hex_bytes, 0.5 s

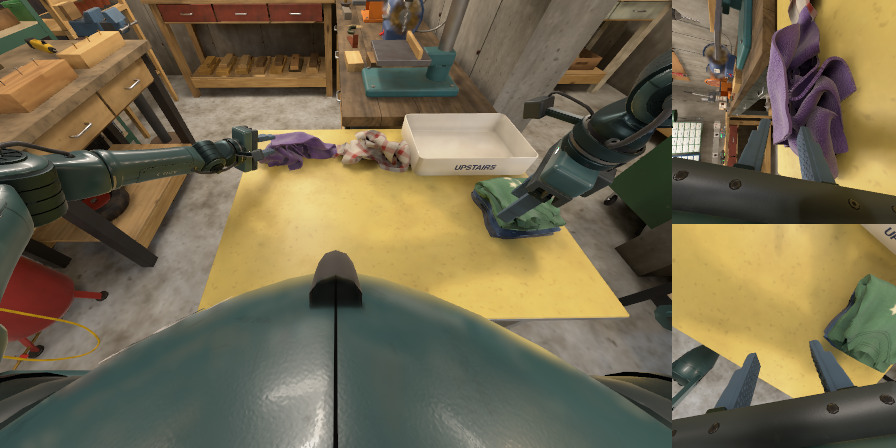R 314 304 264, -7 99 15, 67 -6 74, 58. L -202 426 606, 48 38 79, -20 92 -32, 32. Base. Head 0 54. Camera 1324, 0 81 58, 100 0 0

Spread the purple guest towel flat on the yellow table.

8008008008008008007807FD7FD897800800800B4E800800800800800
